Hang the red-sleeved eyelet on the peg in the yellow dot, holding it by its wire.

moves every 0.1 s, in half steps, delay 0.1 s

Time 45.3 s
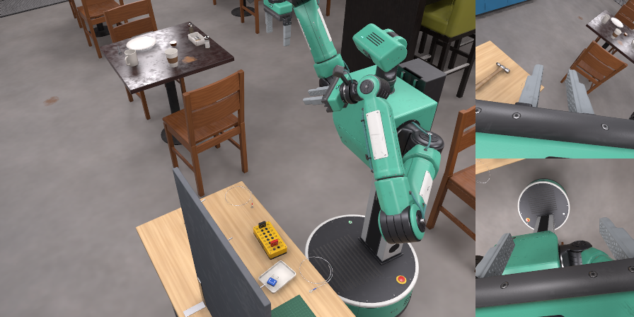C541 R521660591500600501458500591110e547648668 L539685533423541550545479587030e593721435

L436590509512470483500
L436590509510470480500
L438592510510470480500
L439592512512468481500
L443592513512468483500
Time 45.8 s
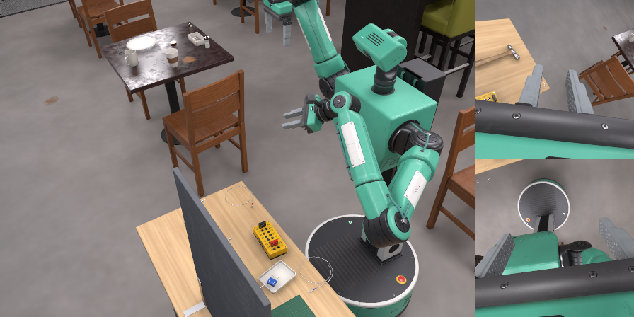C541 R521660591500600501458500591110e547648668 L522709535420550533516464592030e586728438

L449592515512470483500
L453592516512470483500
L459592518512470481500
L464594522512468481500
L471594524512468481500
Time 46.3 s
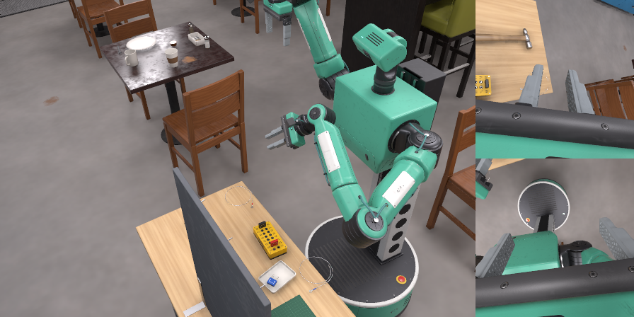C541 R521660591500600501458500591110e547648668 L508734539422560518484454587030e574737446

L476594528510470480500
L480594529510470480500e461540544
L484594531512468483500
L486594531512468483500
L487594534512468481500
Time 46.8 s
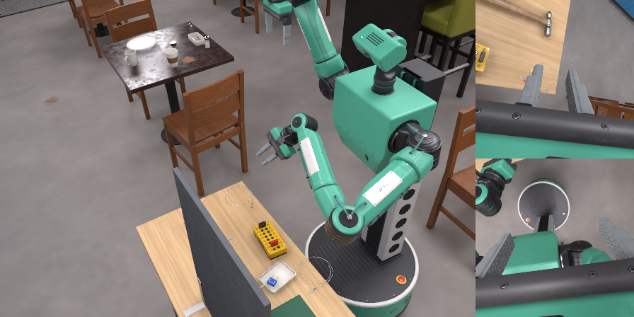C541 R521660591500600501458500591110e547648668 L502759546430572504453450573030e563748458

L487596534512468481500
L489594534512470481500
L489594534512470481500
L491594535512468481500e486552550
L491594535514468481500
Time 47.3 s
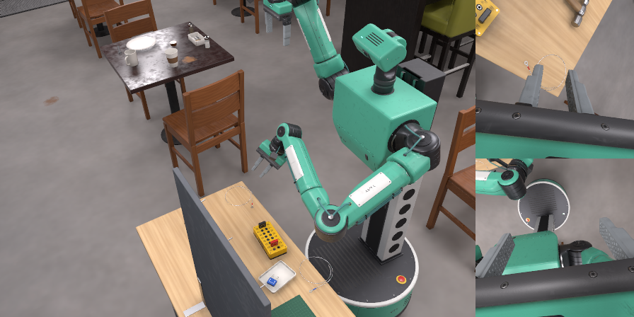C541 R521660591500600501458500591110e547648668 L498784555445583495427454550030e556763472

L491594535514470481500
L491594535512470481500
L491592535512470483500
L492584533511472485500
L493570527511476487500
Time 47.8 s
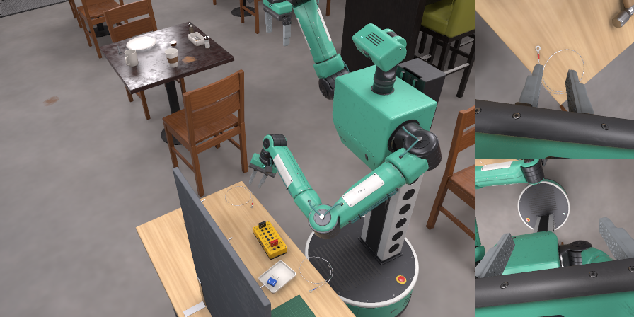C541 R520660591500600500458500591110e548648668 L495809565462592491409464522030e555778487

L498552520507482490500
L500536515506488494500
L499518508503494497500
hold
hold
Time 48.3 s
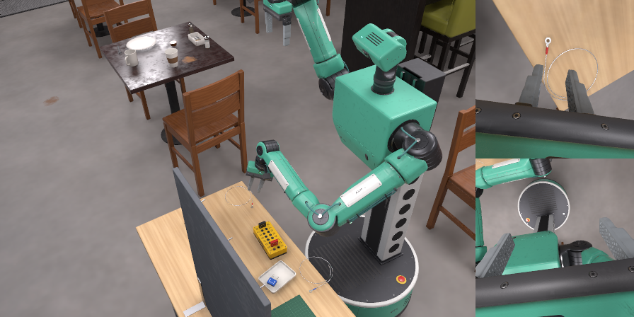C541 R521660591500600500458500591110e548648668 L493820569470595492405470509030e556785494

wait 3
L505496497
hold
L503496499
hold
hold
L501510504502500492500
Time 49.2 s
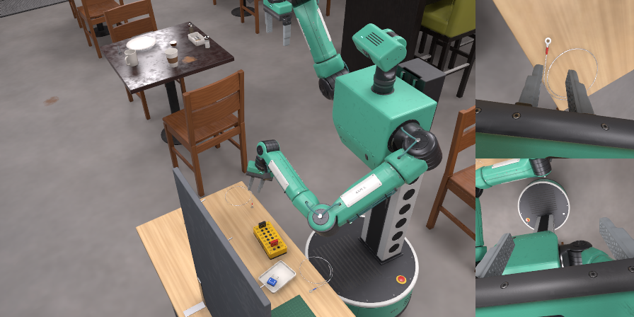C541 R521660591500600500458500591110e547648668 L493819569469595492405470509030e556785494

L497522510505498483500
L493534515508498475500
L492540518507498471500
L492542518507500473500
L493540515507500477500
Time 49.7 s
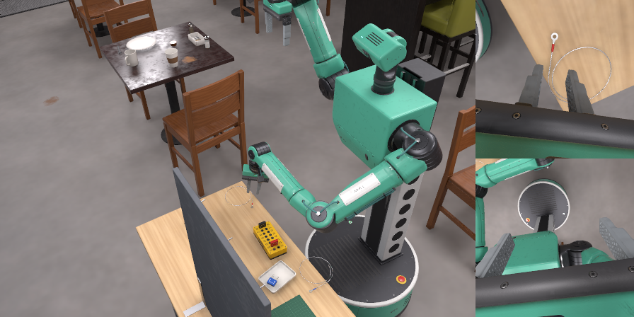C541 R520660591500600500458500591110e547648668 L492826572485599496401486507030e555786500

L497534510505498483500
L500526506504498489500
L501518503
L502512501
L503506499500500500500
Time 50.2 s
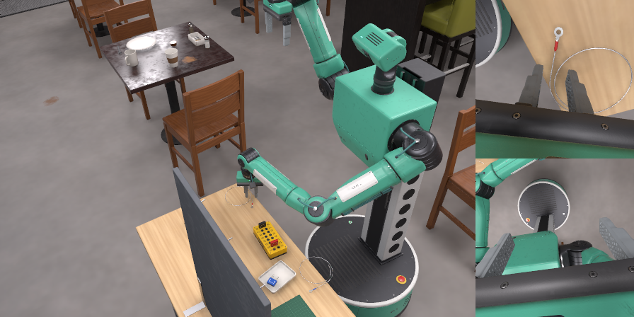C541 R520660591500600500458500591110e548648668 L490835575500600500400500506030e554788507

hold
hold
hold
L500500500
L498504499
L498506499
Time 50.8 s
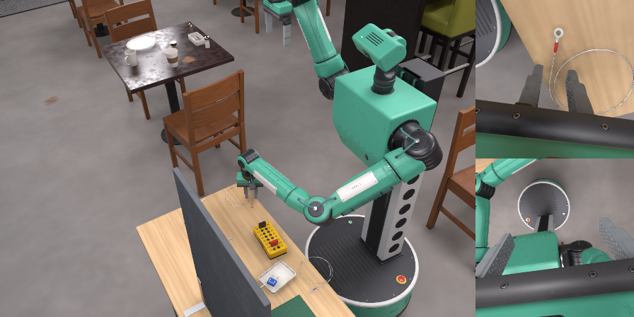C541 R521660591500600500458500591110e548648668 L490836575500600500400500506030e554788507

L500508500
L502508501
L503508499
L503508499
L503510499
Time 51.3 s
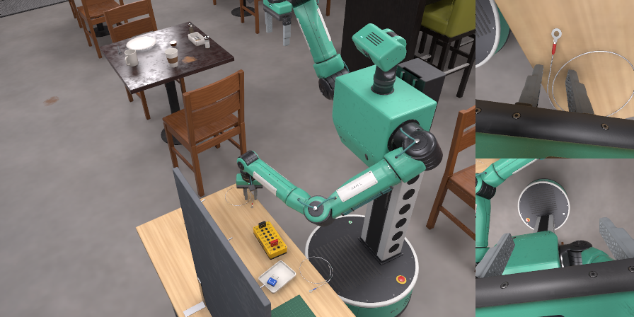C541 R520660591500600500458500591110e547648668 L490839575500600500400500506030e554788508

L503510499
L503498499
hold
hold
hold
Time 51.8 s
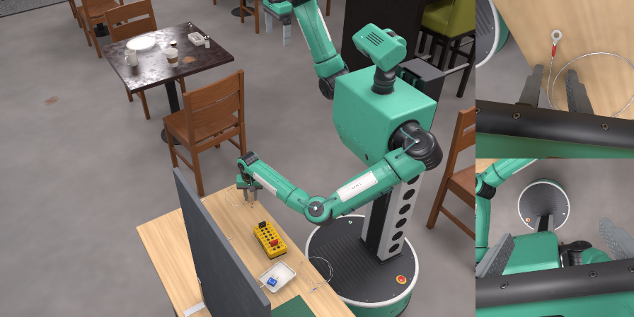C541 R520660591500600500458500591110e547648668 L490839575500600500400500506030e555789508

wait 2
L503500499
L503502499500500500493
hold
L503502499500500500493
hold
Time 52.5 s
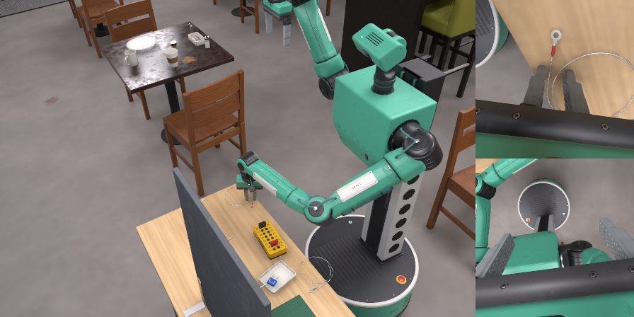C541 R521660591500600500458500591110e547648668 L490839575500600500400500506023e555789508

L503502499500500500494
hold
L503502499500500500496
hold
L504502499500500500497
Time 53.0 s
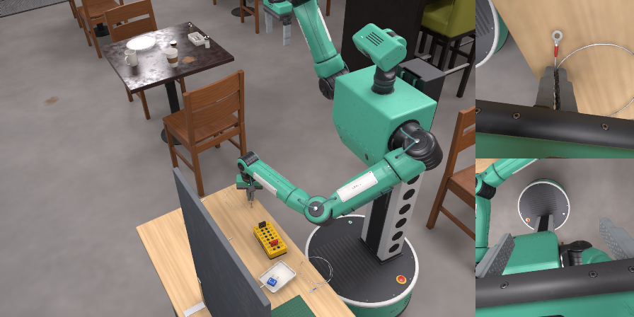C541 R521660591500600500458500591110e547648668 L490839575500600500400500506004e555789508

hold
hold
hold
hold
L501488498500502500500
L499472496
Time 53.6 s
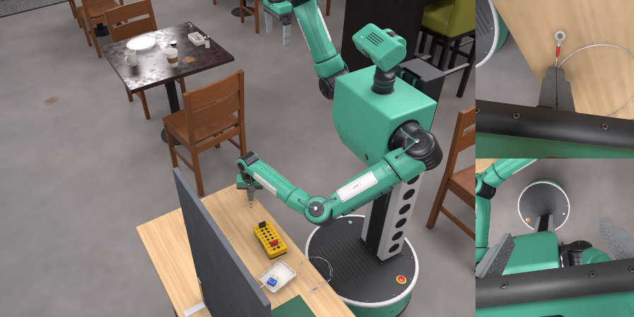C541 R520660591500600500458500591110e547648668 L490839575499600500400499506000e555789508

L495452490497504501500
L497444484495508503500
L497438476495512503500
L500440466492514504500
L501438458490520505500
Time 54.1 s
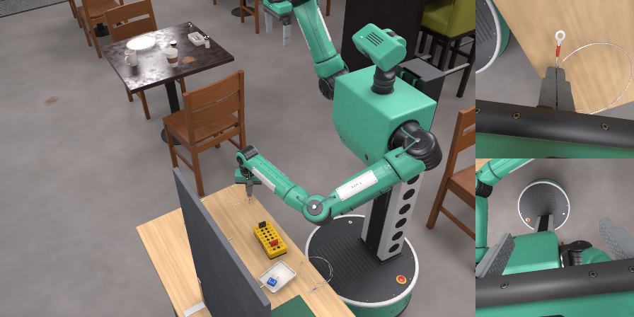C541 R520660591500600500458500591110e548648668 L488829571498600497401499511000e552784505

L501438450487524507500
L502438442485526508500
L503440438485528508500e492436439
L506440435485530508500e494426433
L507440431484530510500e500418427
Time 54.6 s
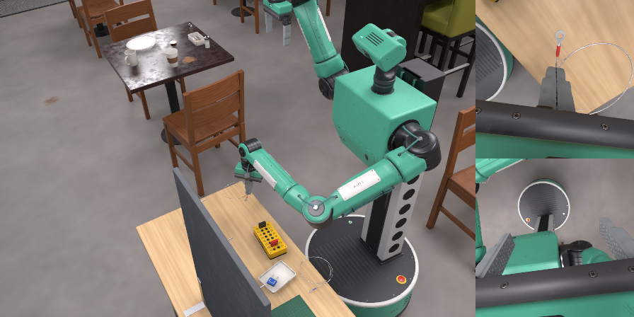C541 R520660591500600500458500591110e548648668 L488813558490599487406495533000e550772493

L510442428482530509500e507428431
L511442426482530509500e514438435
L516446423483532507500
L518448418483532507500
L521450414482532509500
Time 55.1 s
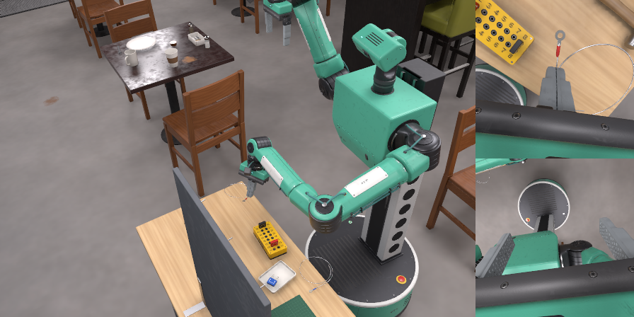C541 R520660591500600500458500591110e548648668 L490799540477594477419495558000e553755474

L523450415484532510500
L525450414484532510500
L526452412482530509500
L527452410482530509500
L528452412482532509500
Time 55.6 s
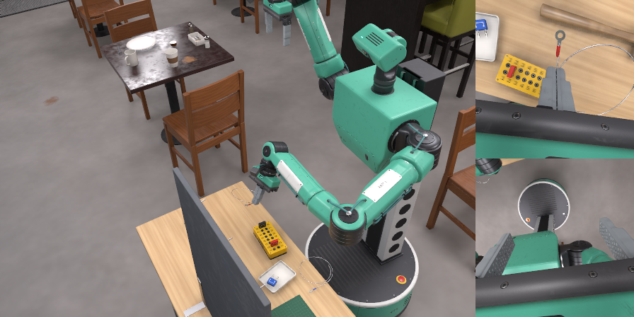C541 R521660591500600500458500591110e548648668 L496786517461588472439499580000e566745454

L528452412482532509500
L528452412482532509500
L525452414482532509500
L525452414482532509500
L527452414482530509500
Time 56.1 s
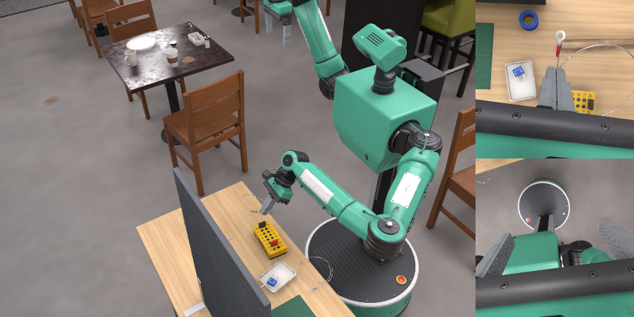C541 R521660591500600501458500591110e547648668 L502774494446579472465509593000e589737436

L527452414484530510500
L527452414484532510500
L527452414482532509500
L529452417482532511500
L526452418482532511500
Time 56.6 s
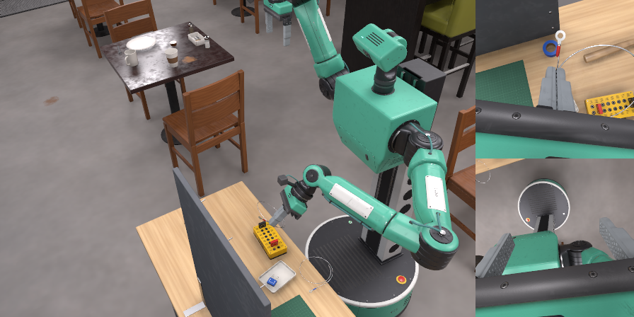C541 R521660591500600501458500591110e547648668 L509762472433570478491522597000e618734425

L527450416482532509500
L529450417482532509500
L529452417484532510500
L529452417482532511500
L529450417482532511500
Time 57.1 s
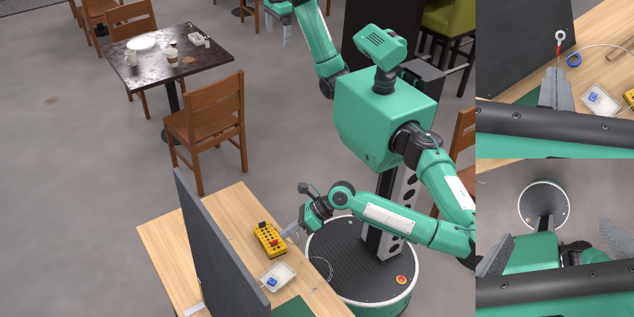C541 R521660590500600501458500591110e547648668 L516750450422562489516537592000e644734423

L527452421482532509500
L525458428485530508500
L521462440485526508500
L518472455487518507500
L513478471492512504500
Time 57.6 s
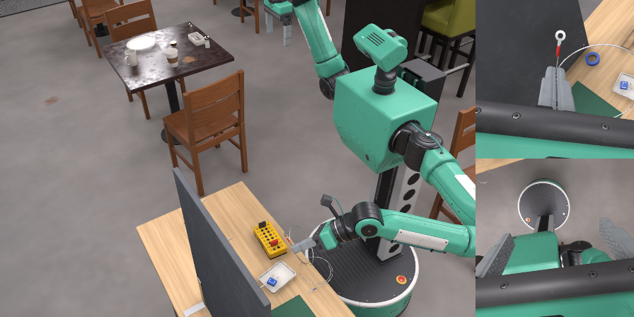C541 R521660590500600501458500591110e547648668 L522739430416554503536551578000e658734425

L507488485495508503500
hold
L501498503500500500500
hold
hold
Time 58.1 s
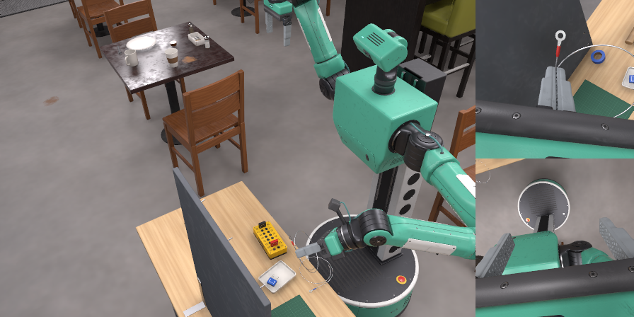C541 R521660590500600501458500591110e547648668 L524736425415553506539555574000e660734426

hold
hold
hold
hold
hold
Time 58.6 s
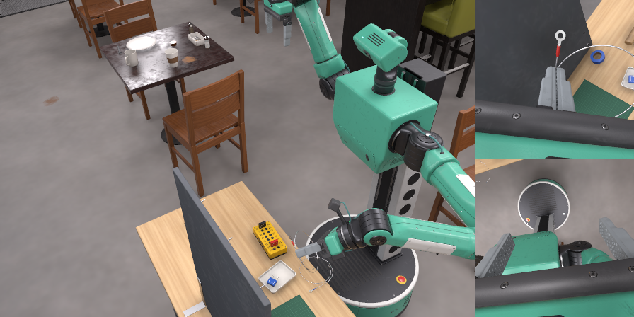C541 R521660590500600501458500591110e547648668 L524736425415553506539554574000e660734426

L489482496497496503500
L475464488496494507500e474490496
L460448481494490511500e460484494
L453440475494488513500
L450436474492488512500
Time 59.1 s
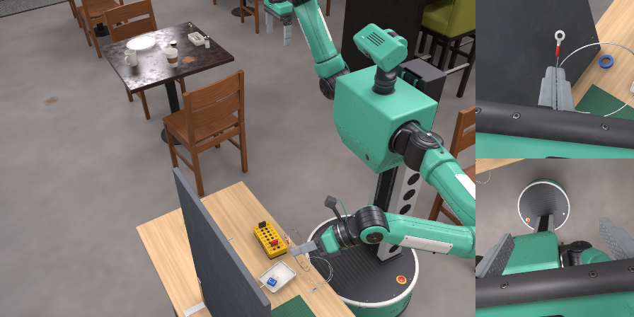C541 R521660590500600501458500591110e547648668 L519730422413549501534558575000e656732425

L450434472492486512500
L452438472492486512500
L454442473494488513500
L455448475494490513500
L457456478494492511500
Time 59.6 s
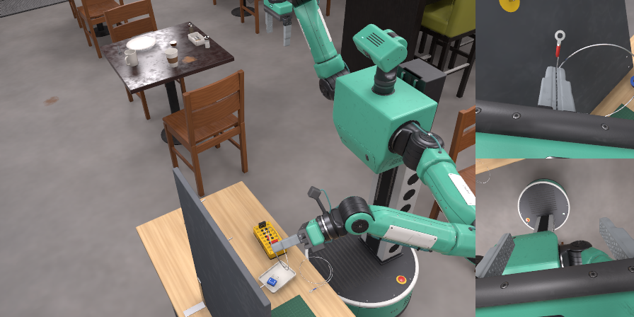C541 R521660590500600501458500591110e547648668 L506715414409539489519565574000e642729424

L460466479496494507500
L462474480496494505500
L469482484
L474488490
L483492493499498502500
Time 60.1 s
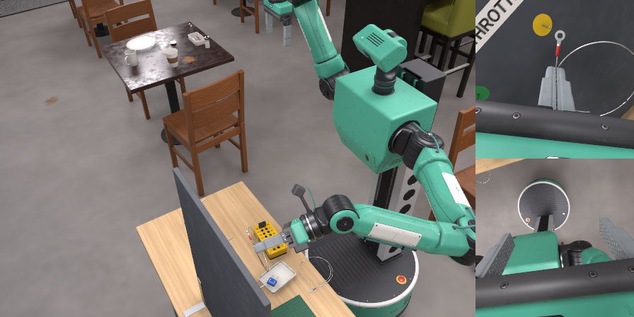C541 R521660590500600501458500591110e547648668 L495708408407533483511568572000e631727424

L490494497
L498496499
L499496502
hold
hold
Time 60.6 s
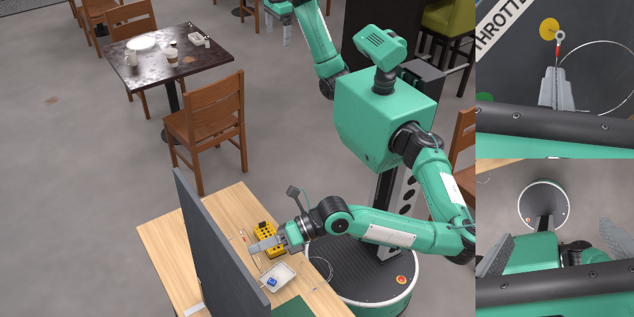C541 R521660590500600501458500591110e547648668 L493707406407533482510568572000e629726424

hold
hold
L502498507
L501498509
hold
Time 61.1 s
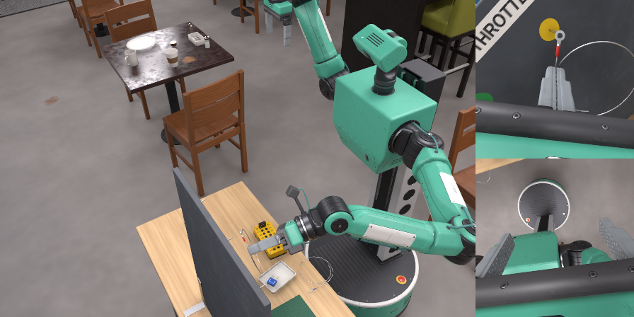C541 R521660590500600501458500591110e547648668 L493707407407533482510568572000e629726424

hold
hold
hold
hold
hold
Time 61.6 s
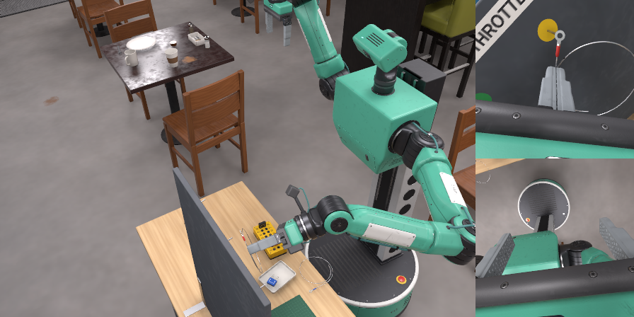C541 R521660590500600501458500591110e547648668 L492707407407533482510568572000e629726424

hold
hold
hold
hold
L496498501
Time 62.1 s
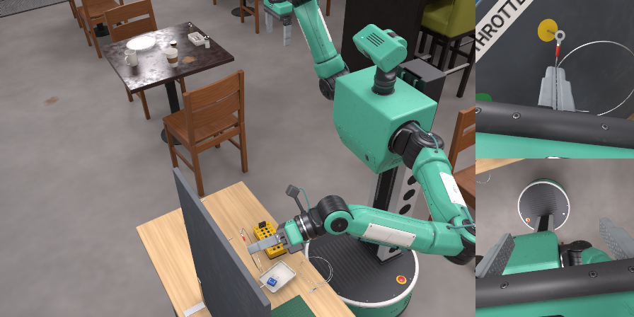C541 R521660590500600501458500591110e547648668 L493707407407533482510568572000e629726424

L490502499
L484506497
L483506495
L487504496
L492500499
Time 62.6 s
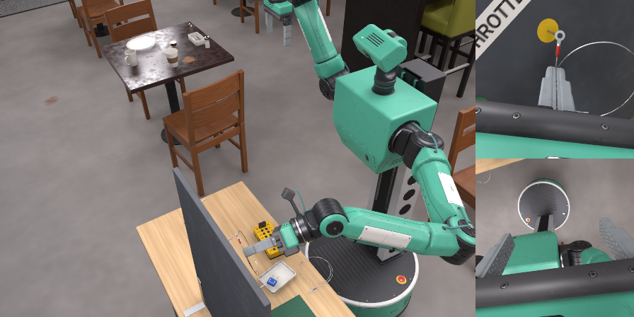C541 R521660590500600501458500591110e547648668 L489708406407533482510568572000e626727424

L497498503
hold
hold
hold
hold
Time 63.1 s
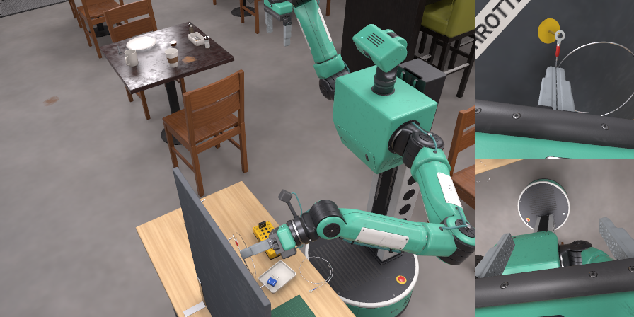C541 R521660590500600501458500591110e548648668 L488709405407533482510568572000e625727425

hold
hold
hold
hold
hold
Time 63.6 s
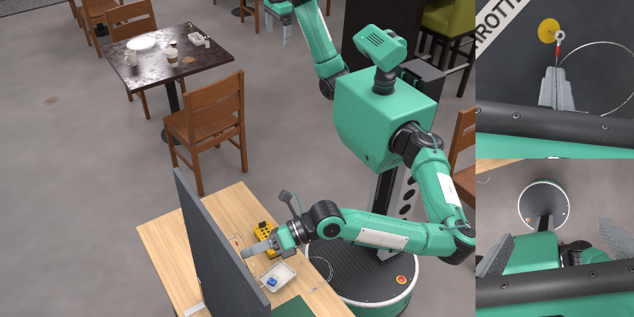C541 R521660590500600501458500591110e547648668 L488709405407533482510568572000e625727425

L499498502e496494501
L496498499
L490498497
L489500496
L487500496
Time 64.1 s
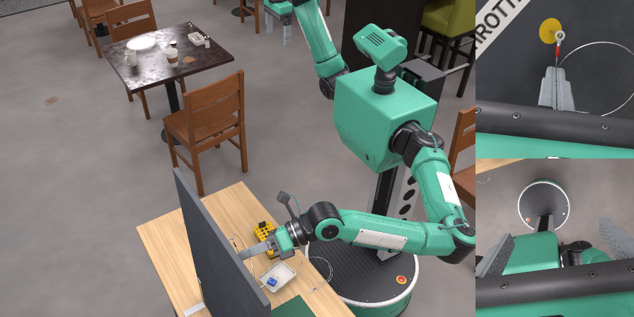C541 R521660590500600501458500591110e547648668 L486709404407533482510568572000e624726425

L489500494
L489500496
L490500499
L494500500
L496498499
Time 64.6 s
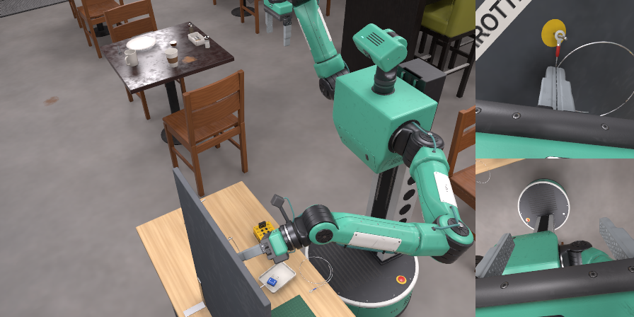C541 R521660590500600501458500591110e547648668 L483710403407533482510568572000e620726425

hold
hold
hold
hold
hold
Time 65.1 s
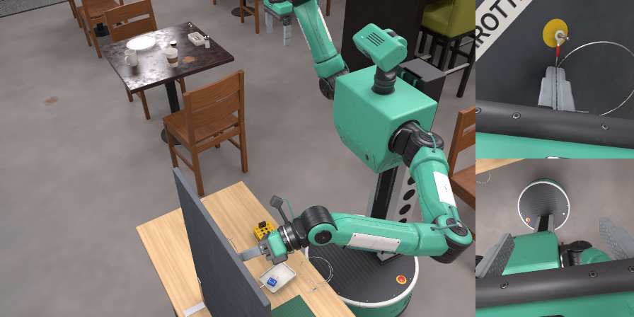C541 R521660590500600501458500591110e547648668 L483710402407533482510568572000e620726425

hold
hold
hold
hold
L503498503500500500522
